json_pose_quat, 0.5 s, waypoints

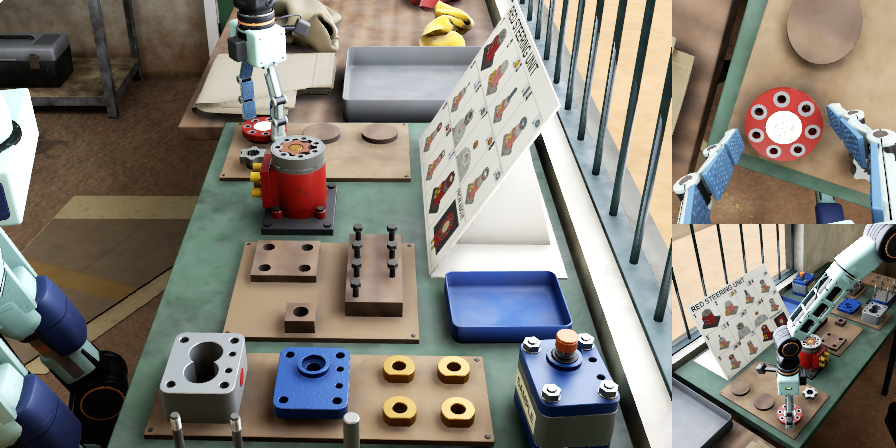R 464 319 860, 0 0 -100, 37 -93 0, 95. Base. Camera 314 -1095 1527, 16 83 -53, 98 -21 -2
{"arm": {"position": [0.464, 0.319, 0.860], "rotation": [0.001, -0.982, -0.190, 0.002], "gripper": 0.095}, "base": [0.000, 0.000, 0.000]}

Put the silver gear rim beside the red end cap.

{"arm": {"position": [0.467, 0.285, 0.910], "rotation": [0.001, -0.982, -0.190, 0.001], "gripper": 0.100}}
